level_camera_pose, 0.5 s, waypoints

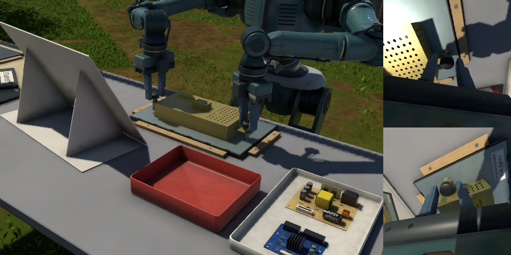R -92 455 1143, 0 100 0, 74 0 67, 35. L 158 455 965, 1 100 -1, 44 -1 -90, 35. Base. Camera 520, 1 44 90, 100 -3 0
R477614536500600500574500567035 L540614491501600499544499410035 B500500500

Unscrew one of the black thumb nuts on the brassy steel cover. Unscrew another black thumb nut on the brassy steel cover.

R477614536500600500574500568000 L539614491501600499543499410000
